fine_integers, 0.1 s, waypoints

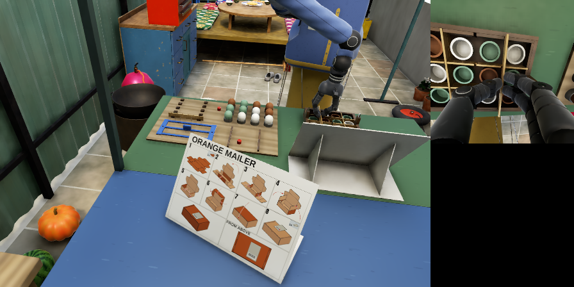R 593 120 895, 0 -10 -99, 26 -96 10, 0, tips 0 -10 176, 15 11 177, -15 10 178. Base. Camera 1977 146 1604, -75 -32 -59, -42 91 3
59323,12039,89473,30119,4040,-233,0,0,-1033,17565,1517,1068,17709,-1517,972,17751,0,0,0

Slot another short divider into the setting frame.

59261,12189,89286,30185,3915,-114,0,0,728,16673,1517,-210,17135,-1517,-434,17096,-19,66,-6
